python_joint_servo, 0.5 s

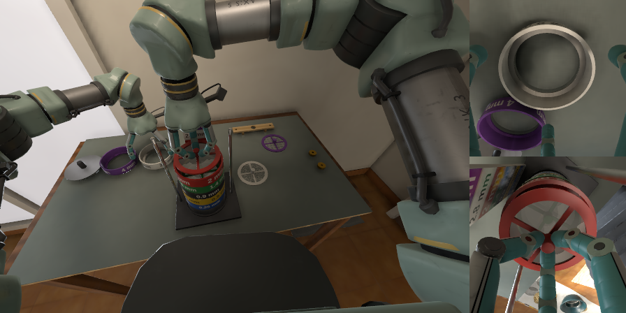R joints 119 3 -98 94 -92 99 47, 405 74 241, 0 0 -100, -98 -19 0, 9, tips 0 -13 145, 11 6 145, -11 6 146. L joints 96 37 -102 72 -114 100 -110, 598 281 81, 0 0 -100, -41 -91 0, 138, tips 0 77 146, 67 -38 147, -67 -38 147. Torso joints 323. Base. Head -3 47. Camera 106 -3 537, 68 -4 -73, -6 -100 0
right.servo_j([2.079, 0.045, -1.704, 1.648, -1.608, 1.732, 0.813])
right.gripper.move(0.009)
right.move_thumb(0.000, -0.013, 0.145)
right.move_index(0.011, 0.006, 0.145)
right.move_middle(-0.011, 0.006, 0.146)
left.servo_j([1.670, 0.643, -1.785, 1.263, -1.982, 1.740, -1.921])
left.gripper.move(0.138)
left.move_thumb(0.000, 0.077, 0.146)
left.move_index(0.067, -0.038, 0.147)
left.move_middle(-0.067, -0.038, 0.147)
torso.move(0.323)
base.move(0.000, 0.000, 0.000)
head.move(-0.056, 0.816)

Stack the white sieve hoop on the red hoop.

right.servo_j([2.049, 0.047, -1.715, 1.677, -1.628, 1.701, 0.850])
right.gripper.move(0.008)
right.move_thumb(0.000, 0.006, 0.134)
right.move_index(-0.013, -0.007, 0.128)
right.move_middle(0.014, -0.008, 0.128)
left.servo_j([1.628, 0.643, -1.781, 1.258, -1.988, 1.699, -1.905])
